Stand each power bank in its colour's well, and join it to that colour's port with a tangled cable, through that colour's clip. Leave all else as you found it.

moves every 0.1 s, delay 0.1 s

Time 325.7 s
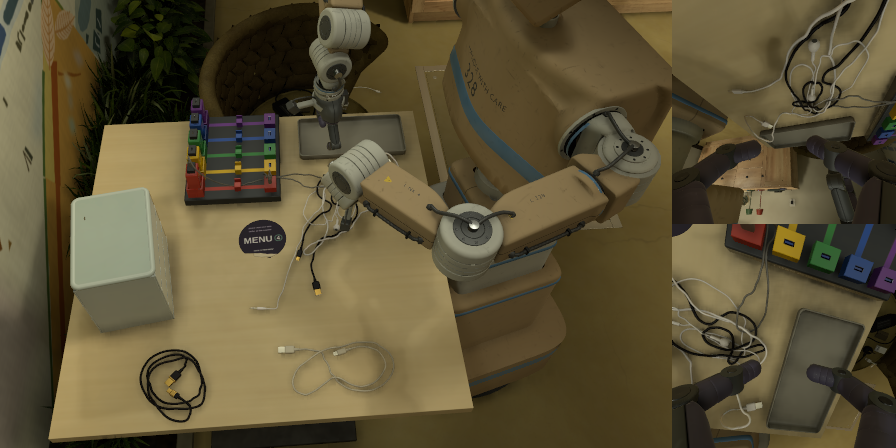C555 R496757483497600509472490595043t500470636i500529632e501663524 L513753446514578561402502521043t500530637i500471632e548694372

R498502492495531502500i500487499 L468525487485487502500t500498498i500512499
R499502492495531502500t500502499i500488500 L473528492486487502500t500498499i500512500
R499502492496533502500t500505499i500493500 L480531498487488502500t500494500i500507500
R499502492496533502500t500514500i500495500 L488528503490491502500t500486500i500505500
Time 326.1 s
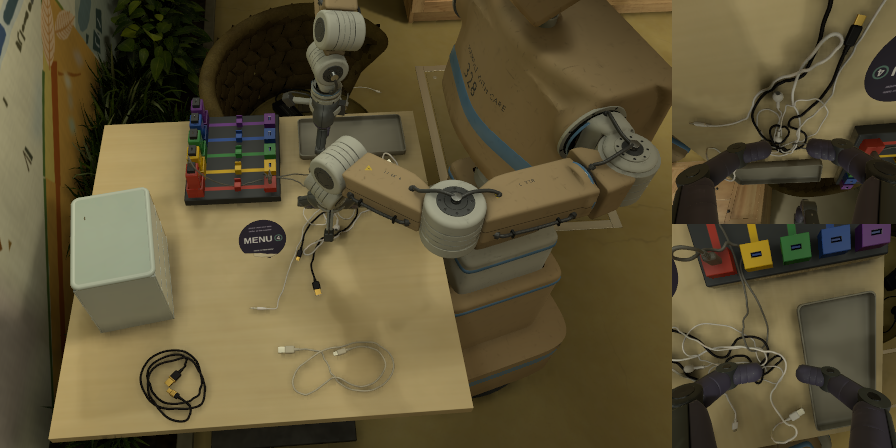C555 R494759479497600504522497597028t500472630i500517631e499667525 L498766441503590544400502501029t500528630i500482631e544693382

R499502492495532501500t500512500i500496500 L496521506494495502500t500488500i500504500
R499502492495532500500t500510500e498506500 L501512505497497502500t500493500i500501500
R498503492495533500500t500501497i500489495e501499497 L502505503t500499497i500511495
R498502491496533500500t500501500i500499500 Lt500499500i500501500
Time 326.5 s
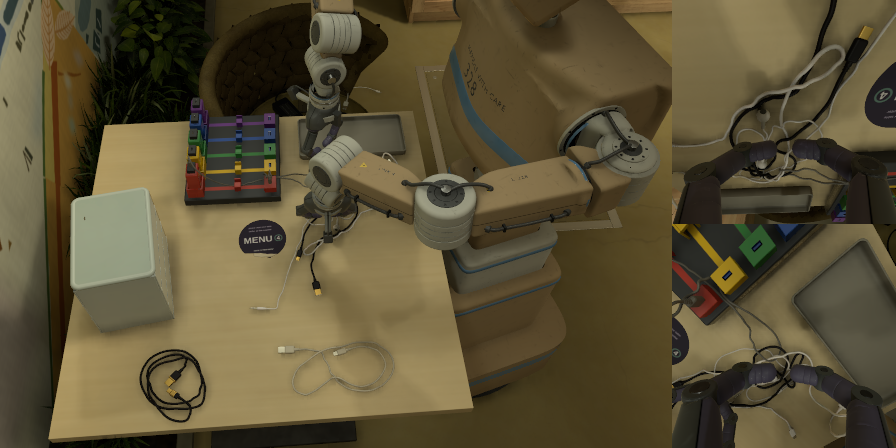C555 R493760475497600499566503575010t500486630i500513631e498670525 L496775442498593537400500494013t500516630i500486631e542696388

R499501492496532499500t500503498i500493496 Lt500499499i500504499
R499503493495532499500t500512494i500486490 Lt500490495i500513492
R499504494495532499500t500501501i500504502 Lt500498500i500497501
R500505496495532498500 Lt500501502
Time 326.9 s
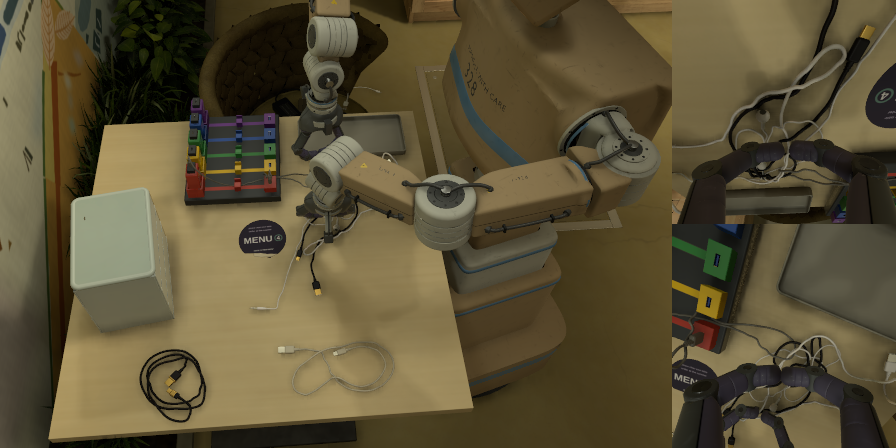C555 R492762472496600494592506540000t500490627i500504626e497672525 L496775442497593537400499494004t500513628i500493628e542697388

R501507498495532497500
R501509499496531497500
R500510499496528497500
R500509499496522498500e498508504
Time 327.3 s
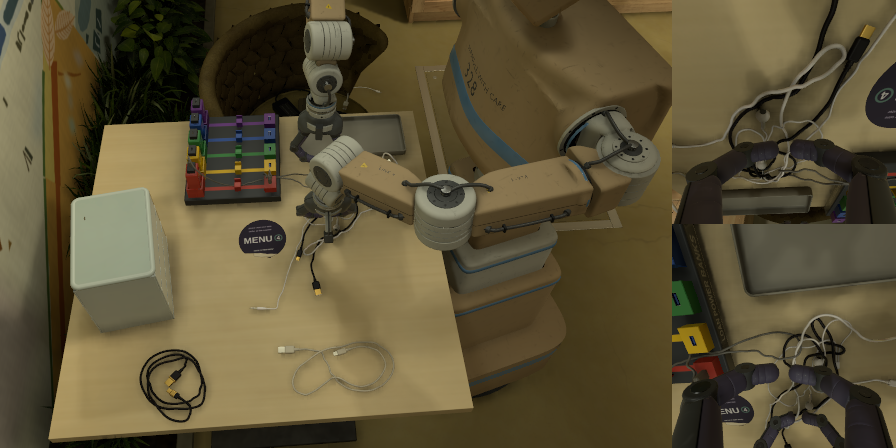C555 R491766470496599489599503487008t500487630i500512631e496678528 L496775442497593537400499494010t500514630i500487630e542697388

R501508499498515499500e499505500
R501505499499508499500e499507499
hold
hold
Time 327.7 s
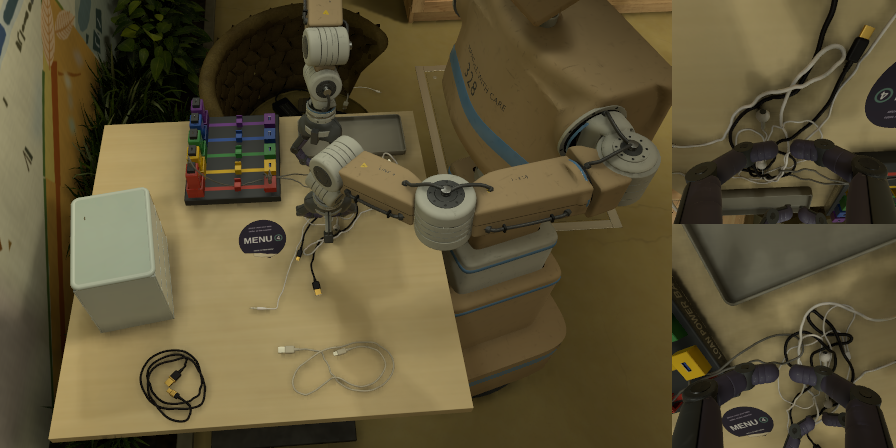C555 R491769470496599487595500468009t500487630i500512631e495681529 L496774442497593537400499494010t500514630i500487630e542697388

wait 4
L502498499
hold
hold
L502499500
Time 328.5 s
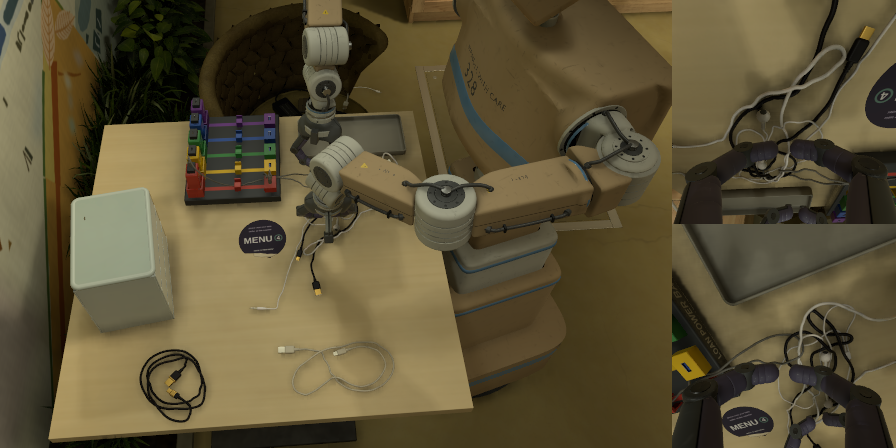C555 R491769470496599487595500468009t500487630i500512631e495681529 L496775442497593537400499494010t500514630i500487630e542697388

hold
Lt500499500
R501503500500502498500 L502501499501499498500
R501508500499503495500 L502504499502499497500
R502512500499504493500 L501507500503498497500
R501512500499505492500 L501507500503498497500
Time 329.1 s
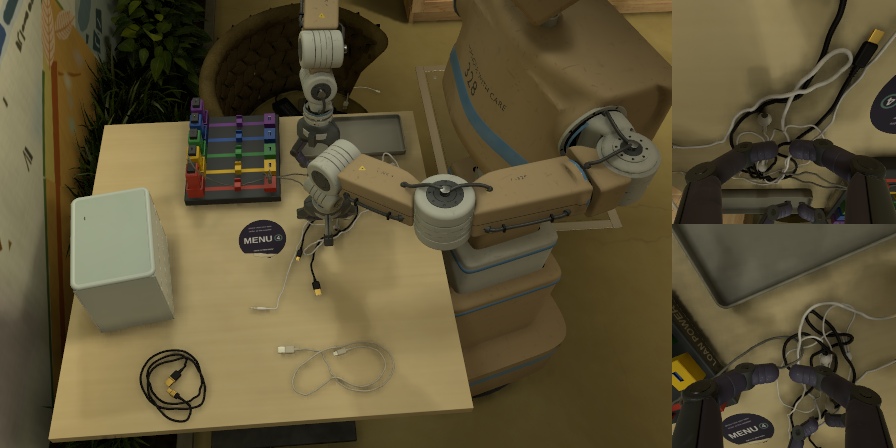C555 R491772470500599486594495465009t500487630i500512631e495683529 L496776442500592539400503493009t500513630i500487630e542697389

R501512500499505493500 L502507500502499498500
R501512500499504494500 L502506500501499499500
R502509500 L502505500
R502507500500501499500 L502505500
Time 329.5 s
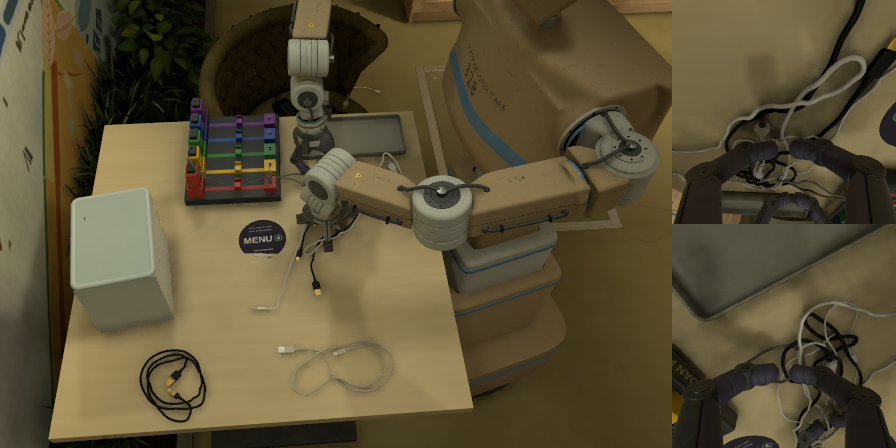C555 R492778470510598484590485459009t500487630i500512631e494689530 L496780442502591541401506491009t500513630i500487630e542700390

R501505499 L502505499
R501505499 L502504499i500501500
R501504500
R501503500 Li500500501
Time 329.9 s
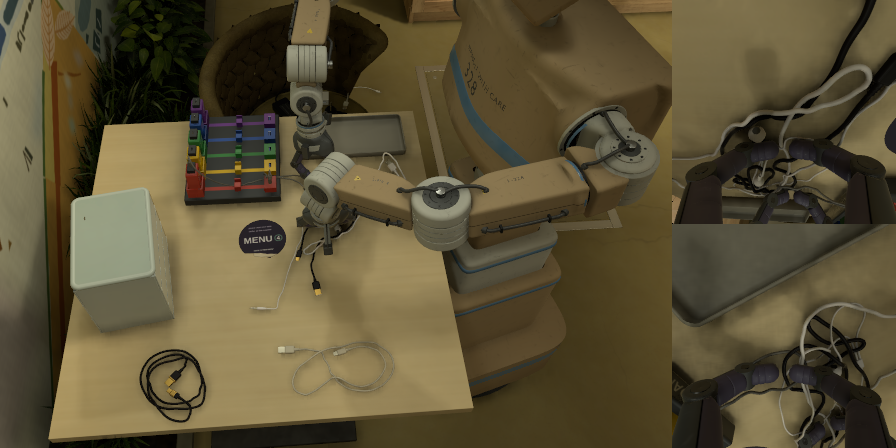C555 R492781469510598484590484459009t500487630i500512631e494691529 L496782442502591541401506491008t500513630i500488630e542701391

R501501500
hold
Li500499501
hold
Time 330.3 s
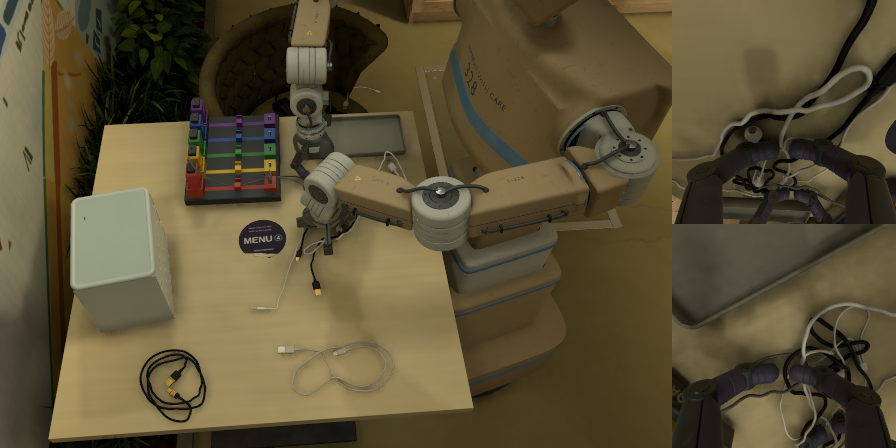C555 R492782469510598484590484459009t500487630i500512631e494692529 L496782442502591541401506491008t500513630i500488630e542701391

hold
Li500499501
hold
hold
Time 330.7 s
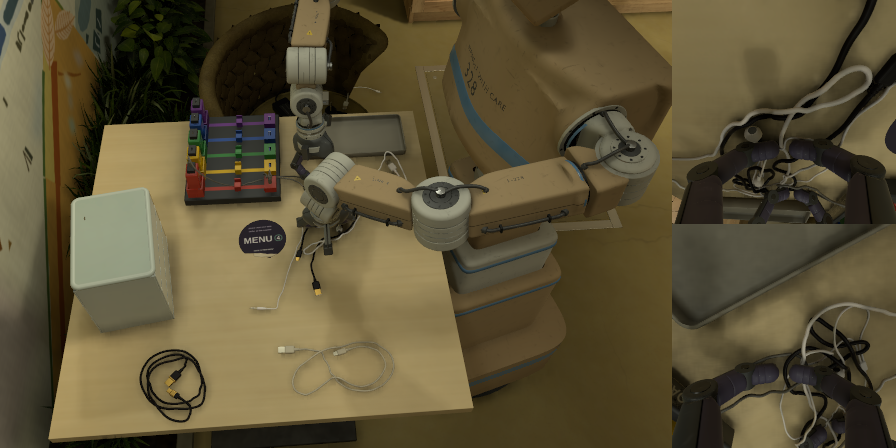C555 R492782469510598484590484459009t500487630i500512631e494692529 L496782442502591541401506491008t500513630i500488630e542701391

Li500498501
hold
hold
hold
